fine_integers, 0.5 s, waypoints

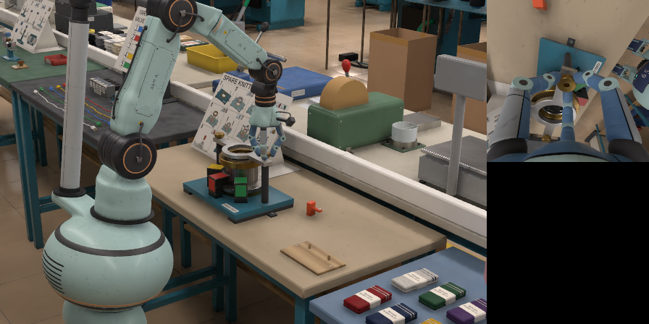R 409 -22 187, 1 0 -100, -96 29 -1, 23, tips 0 -21 146, 16 9 146, -18 10 146. Base. Camera -891 -1615 937, 57 74 -35, 79 -61 0
40871,-2176,18710,-18699,25185,-83,2338,0,-2074,14558,1584,856,14559,-1774,990,14590,0,0,0

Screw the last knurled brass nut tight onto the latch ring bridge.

40871,-2176,18310,-17295,26169,-80,909,0,-678,13952,265,-33,13850,-169,-1,13692,-2,6,0
